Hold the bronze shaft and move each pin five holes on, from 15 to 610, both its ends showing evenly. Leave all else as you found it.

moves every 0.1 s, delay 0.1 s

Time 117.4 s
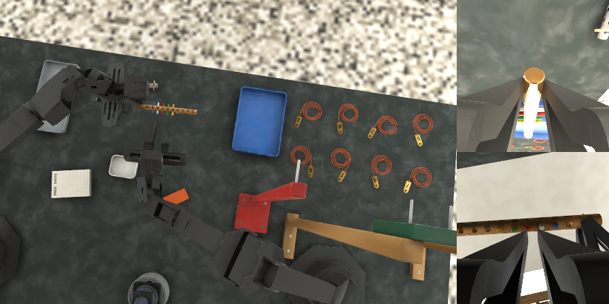C581 R452712302500507600401484501008 L445714313541591500510496599013

R518480506502499503500
R509487508501500501500
R502491508
R499490507
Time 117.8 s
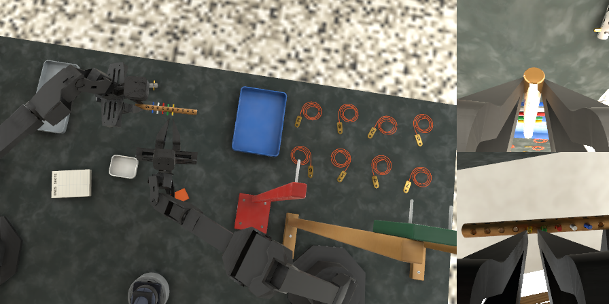C581 R458713303500508600401485501008 L445714313541591500510496599013

hold
hold
hold
R498491503
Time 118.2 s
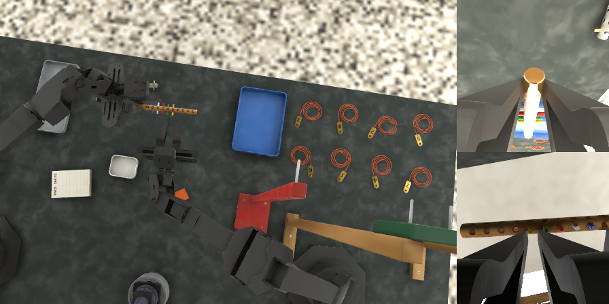C581 R458713304500508600401485501008 L445714313541591500510496599013

hold
R499491505
R500492508
R501492510
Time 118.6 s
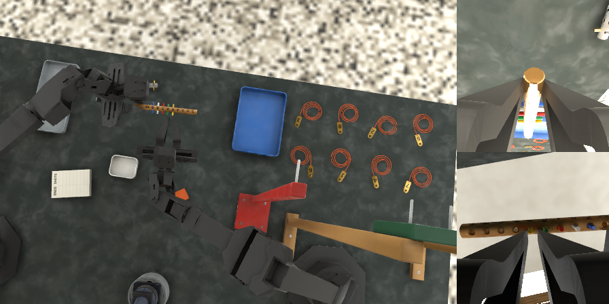C581 R458713305500508600401485501008 L445714313541591500510496599013

R500492510
R500492509
R498491508
R498491508
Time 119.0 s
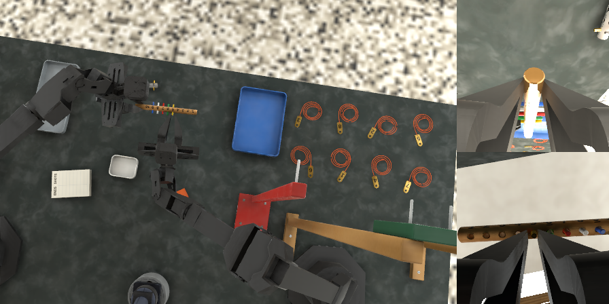C581 R459713307500508600401485501008 L445714313541591500510496599013

hold
R498492505502499501497
hold
hold
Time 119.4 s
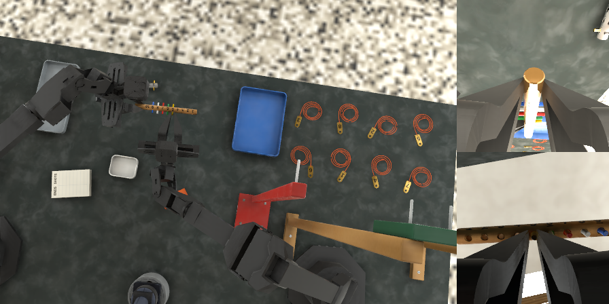C581 R459713308500508600401485501004 L445714313541591500509496599013

hold
hold
hold
R499481501502500503500
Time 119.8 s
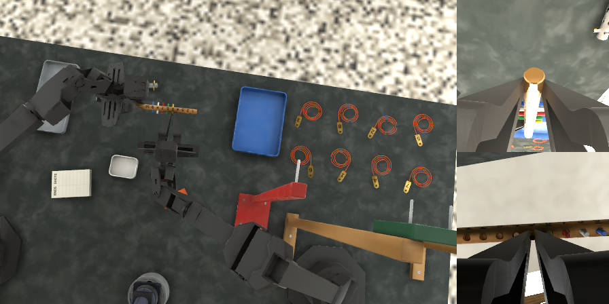C581 R459713308499508600401485501003 L445714313541591500509496599013

R500473499503500505500
R500471497
R500470496
R499470493
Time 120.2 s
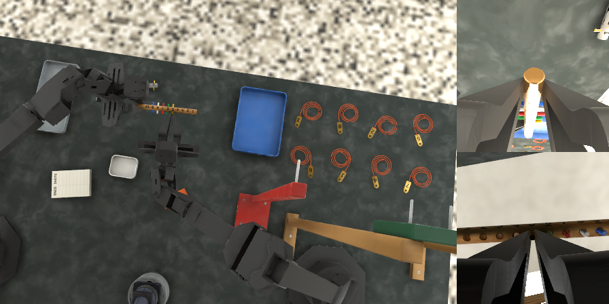C581 R459713308499508600401485501003 L445714313541591500509496599013

R499470490
R498470487
R498470485
R497471484
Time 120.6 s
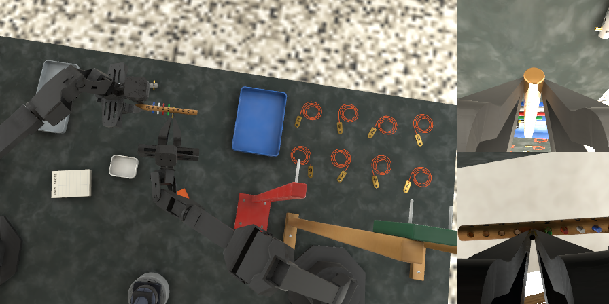C581 R459713305500508600401485501003 L445714313541591500510496599013

R497471483
R496471483
R496470483
R495467486
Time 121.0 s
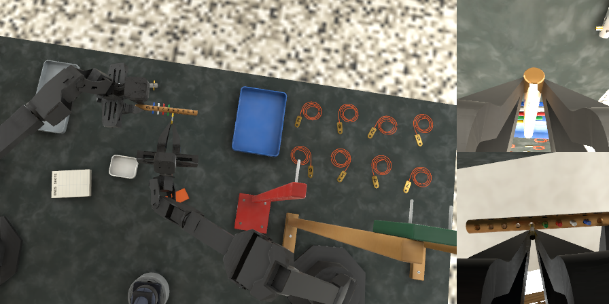C581 R458712301500507600401485501003 L445714313541591500510496599013

R494466490503500506500
R494475495503500504500
R494485497502500502500
R495488499
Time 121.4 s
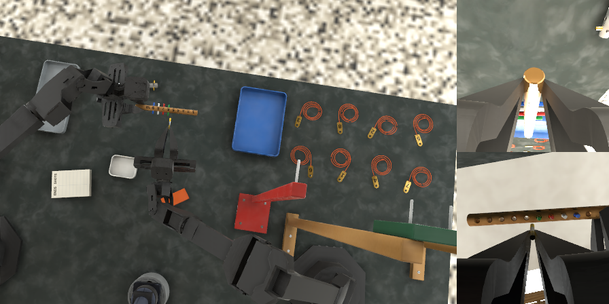C581 R457711298499507600401484501003 L445714313541591500510496599013

hold
hold
hold
R493490500
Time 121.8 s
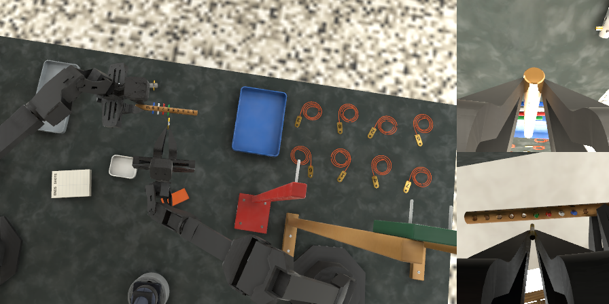C581 R457711298499507600401484500003 L445714313541591500510496599013

R488490500503501502500
R481491500504501501500
R476491499504501501500
R473492499504501501500
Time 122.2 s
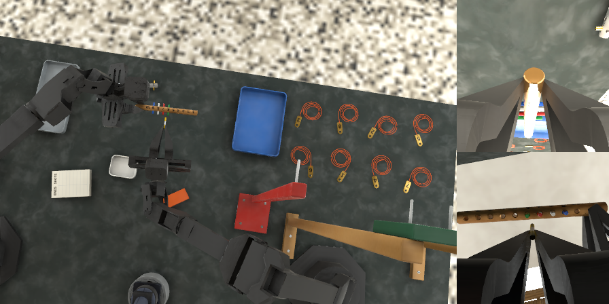C581 R454710298500505600401484501003 L445714313541591500510496599013

R472491498504501502500
R476490499
R480490500
R487490504
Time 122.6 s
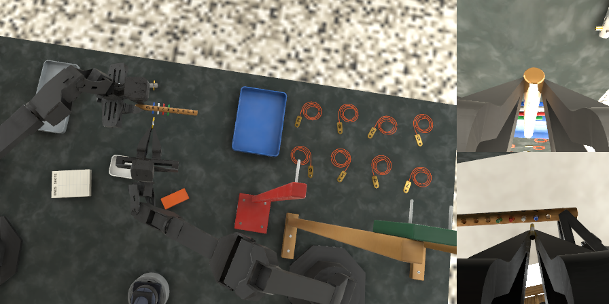C581 R446710298501503600401485501003 L445714313541591500510496599013

R492491508
R494491510
R496492511502499501500
R497491509
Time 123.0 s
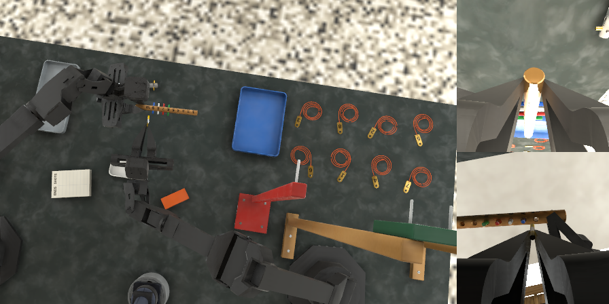C581 R444710299501503600401484501003 L445714313541591500510496599013

R498491507
R498490505
R498489504
hold
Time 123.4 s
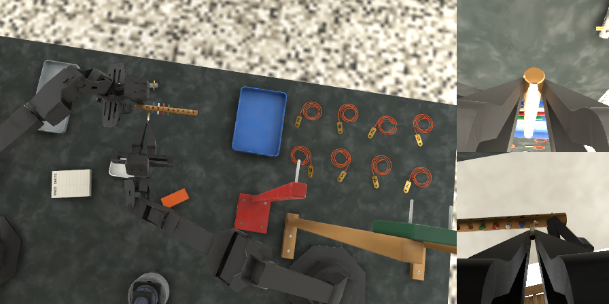C581 R444711301500502600401485501003 L445714313541591500510496599013

hold
hold
R497489505
R496489507
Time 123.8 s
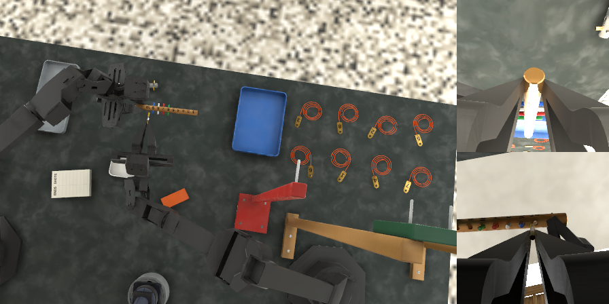C581 R444711301500502600401485501003 L445714313541591500510496599013

R496489507
R496490507
R497490506
R497490506
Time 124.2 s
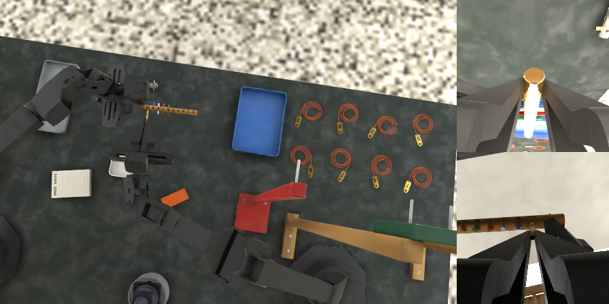C581 R443711303500502600401485501003 L445714313541591500510496599013

R498490507
R498490507
hold
R499489506
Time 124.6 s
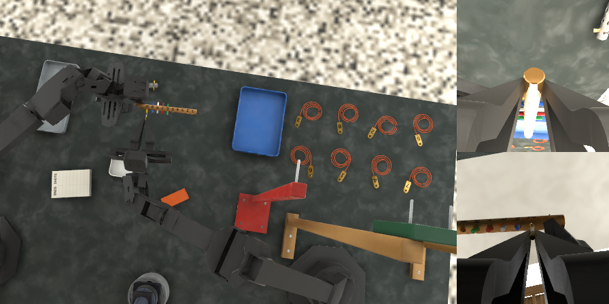C581 R442711303500502600401485500003 L445714313541591500510496599013

hold
hold
hold
hold
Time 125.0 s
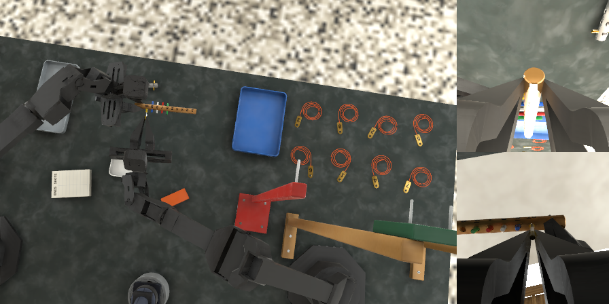C581 R442711304500502600401485500003 L445714314541591500509496599013

R501489506
R501489507
hold
R500489507
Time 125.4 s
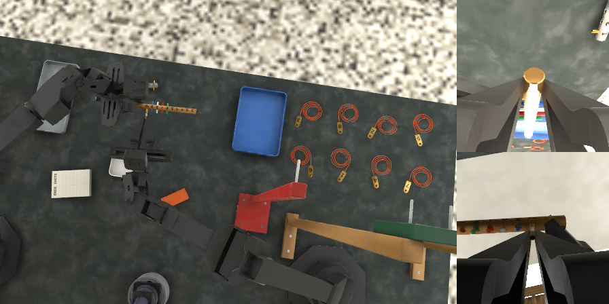C581 R443711304500502600401485500003 L445714313541591500510496599013

hold
hold
hold
hold
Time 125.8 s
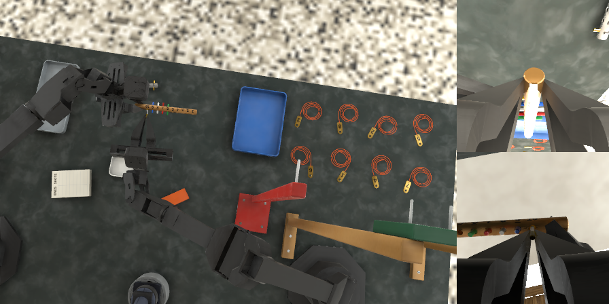C581 R443711305500502600401485501003 L445714313541591500510496599013

R499489503
R499489504
R499489506
R499488507
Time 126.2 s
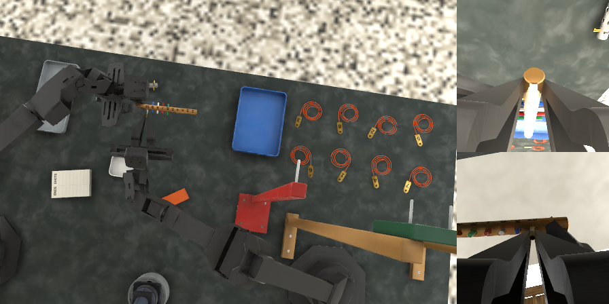C581 R443711305500502600401485501003 L445714313541591500510496599013

R499488508
R499488509
R499488509
R499488509
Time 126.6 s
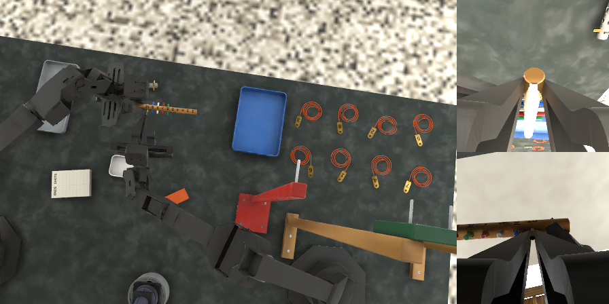C581 R443711307500502600401485501003 L445714313541591500510496599013

R499488508
R498488507
hold
hold
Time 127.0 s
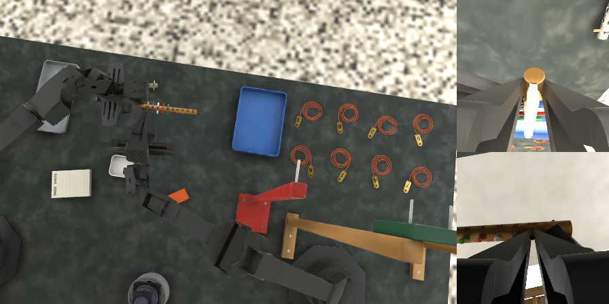C581 R443711309500502600401485501003 L445714313541591500510496599013

hold
R498488503501500502506
hold
hold
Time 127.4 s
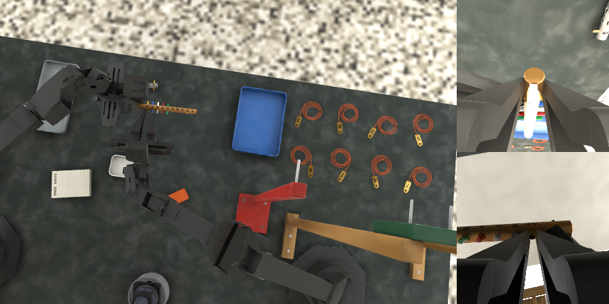C581 R443711309500502600401485501008 L445714313541591500510496599013

hold
R500487502502500502500
R500479500502500504500
R500470499503500505500
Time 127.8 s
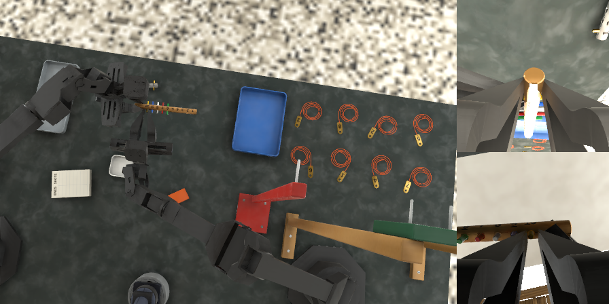C581 R443711309500503600401485501009 L445714313541591500510496599013

R500468496
R500468494503500505500
R500468490
R499467488
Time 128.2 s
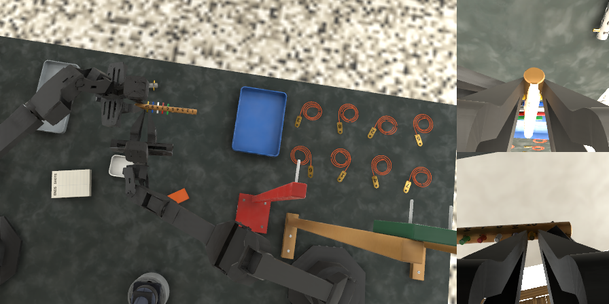C581 R443711308500503600401485501008 L445714313541591500510496599013

R500468486
R502469485502500506500
R513470486
R526471487501500505500
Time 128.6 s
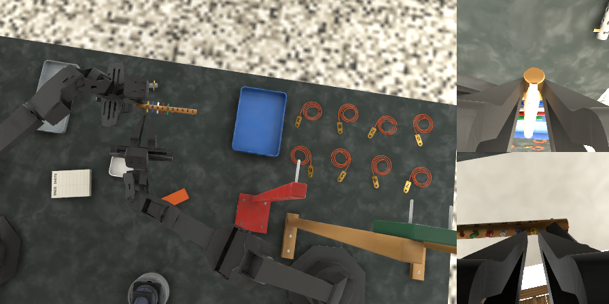C581 R443711304500503600401485501008 L445714313541591500510496599013

R540473487501500505500
R549474487501500504500
R554477487501500504500
R552480488501499504500
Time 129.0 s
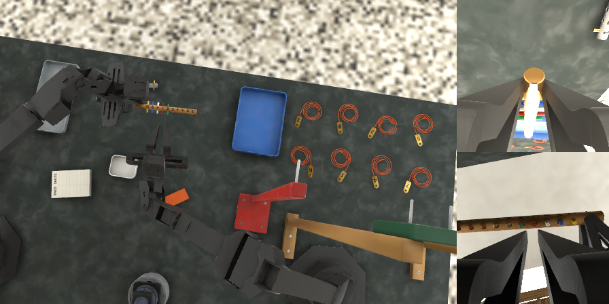C581 R454712300500506600401484501008 L445714313541591500510496599013

R541480491501499504500
R528480494
hold
R507478499
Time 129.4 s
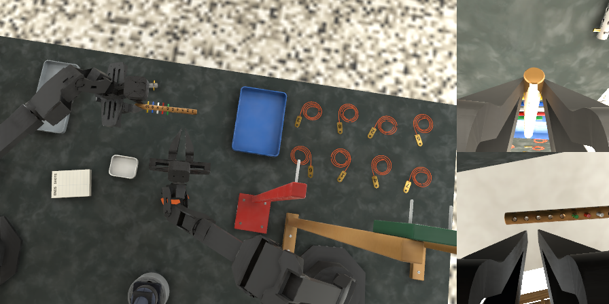C581 R467713297500507600401484501008 L445714313541591500510496599013

R503477500503500504500
hold
R499478502
R493483504502500503500
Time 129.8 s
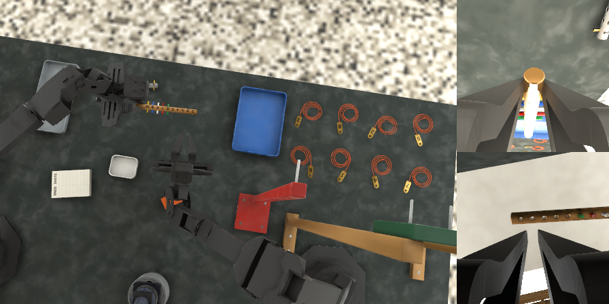C581 R468714296499508600401484501008 L445714313541591500510496599013

R485489507501500502500
R474490511501499501500
R467494514
R465494515
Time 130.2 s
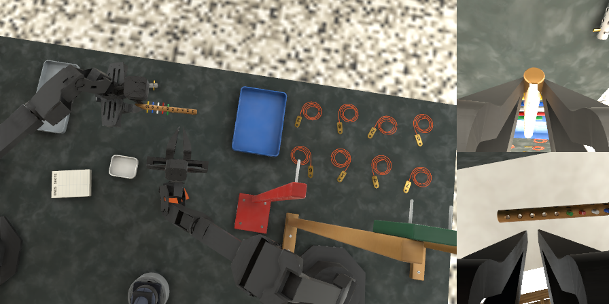C581 R464712298499507600401484500008 L445714313541591500510496599013

R467492514
R472492512
R478491509
R485491509
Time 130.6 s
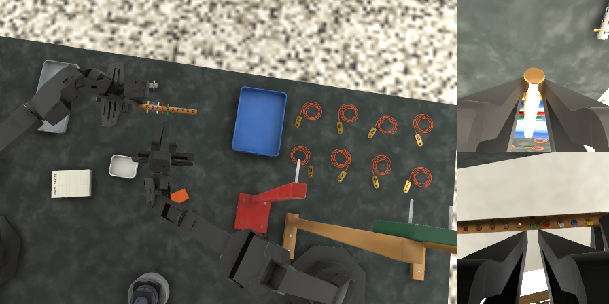C581 R455712302499507600401484500008 L445714313541591500510496599013

R491490509502500501500
R495491509
R497491509
R498491507
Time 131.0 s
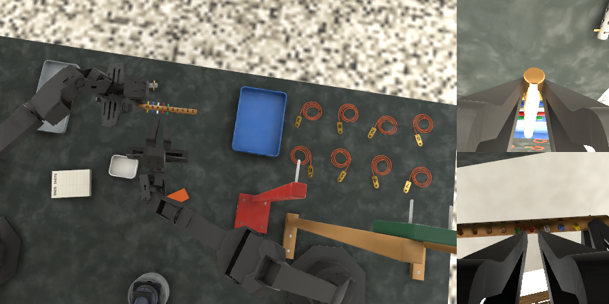C581 R452712304499507600401485500008 L445714313541591500510496599013

hold
hold
hold
R498491505
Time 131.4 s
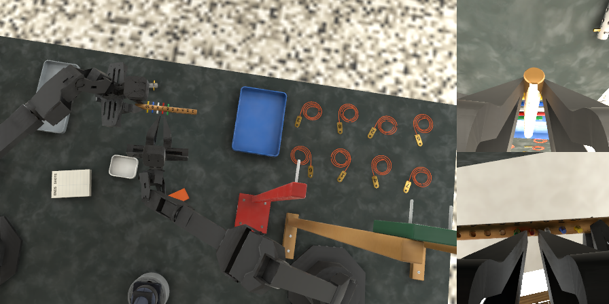C581 R452712305499507600401485500008 L445714313541591500510496599013

R499491507
R499491508
R499491508
R498491508
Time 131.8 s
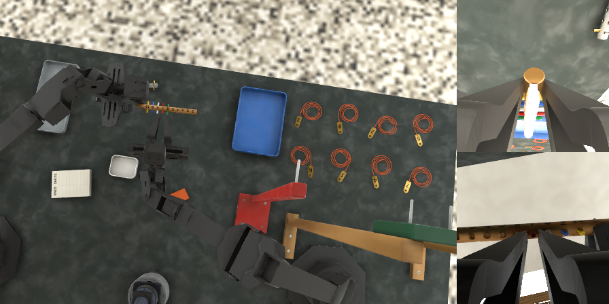C581 R453713306499507600401485500008 L445714313541591500510496599013

R498491507
R498490506
R498490504502500501497
hold
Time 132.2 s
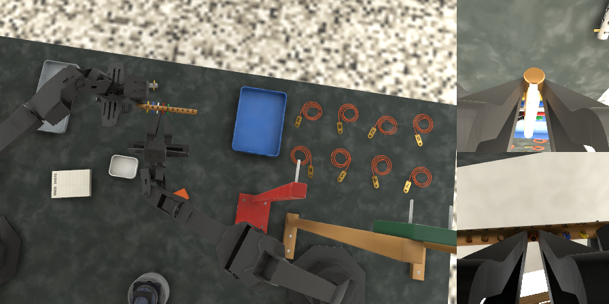C581 R453713308499507600401485501008 L445714313541591500510496599013

hold
hold
hold
hold
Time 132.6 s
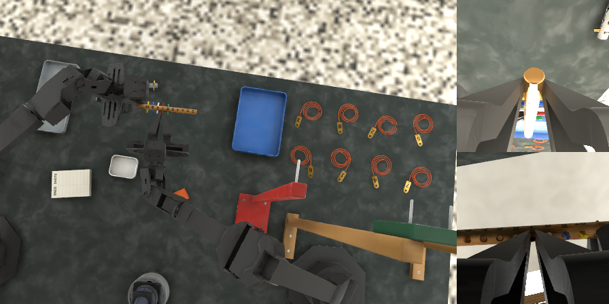C581 R452713308499507600401485500003 L445714313541591500510496599013

R498491501501499502496
R498491500
R498491499
R498491498501500501509
hold
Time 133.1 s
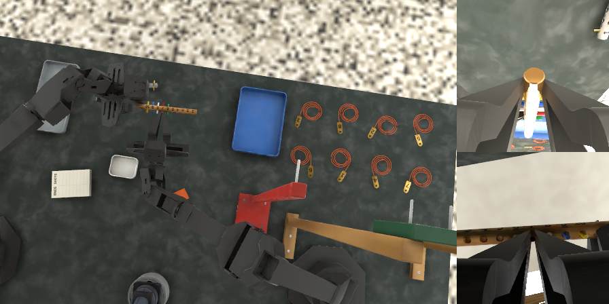C581 R452713308499507600401484500003 L445714313541591500510496599013

hold
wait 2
R499491497
R499491496
hold
